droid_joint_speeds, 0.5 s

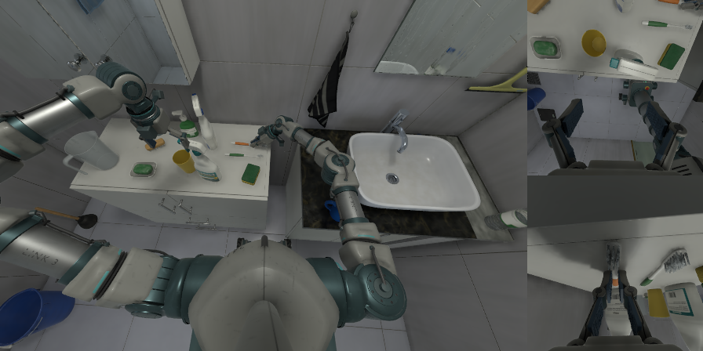R joints 83 7 -96 43 -54 53 -64, 651 68 869, 6 66 -75, -100 9 0, 9. L joints -18 132 35 107 129 -85 36, 418 310 1160, 0 0 -100, 0 -100 0, 96. Torso joints 341. Base. Camera 82 4 1624, 45 1 -89, 2 -100 0

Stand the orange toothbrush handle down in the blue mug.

[0.06, 0.03, -0.03, 0.08, 0.03, 0.00, 0.06, 1.00, 0.00, 0.00, 0.00, 0.00, 0.00, 0.00, 0.00, 0.00, 0.001, 0.000, 0.000, 0.000]
